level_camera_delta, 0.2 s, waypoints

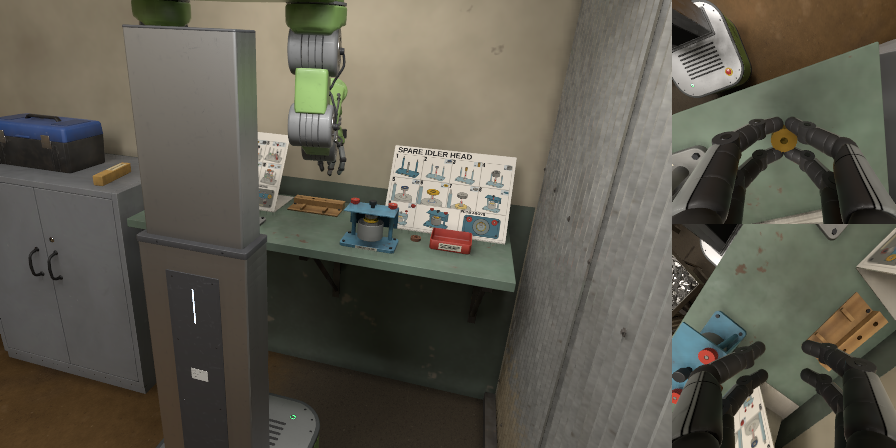R -1 423 1545, 0 100 0, -46 0 89, 39, tips 18 -28 146, 18 28 146, -18 27 146, -18 -27 146. L -556 582 1546, 0 100 0, -80 0 60, 1, tips 19 8 145, 18 -9 145, -18 -8 144, -18 8 145. Base. Camera 626, 2 37 93, 100 -4 0

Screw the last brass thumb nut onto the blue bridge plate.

R500500500500500500499t500501500i500500500m500500499r500501500 L524463518500500500499t499495499i500509497m500508497r500490496
